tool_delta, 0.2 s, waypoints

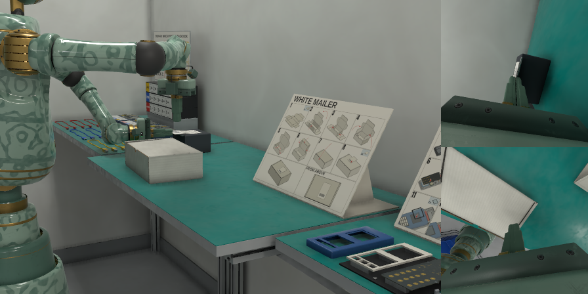R -136 257 1752, 0 100 0, 93 0 -37, 0. L -197 369 2130, 97 1 23, -1 100 0, 0. Base. Camera 450, 0 20 98, 100 0 0

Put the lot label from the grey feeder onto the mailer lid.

R500499499500500500501 L509482481499501500499
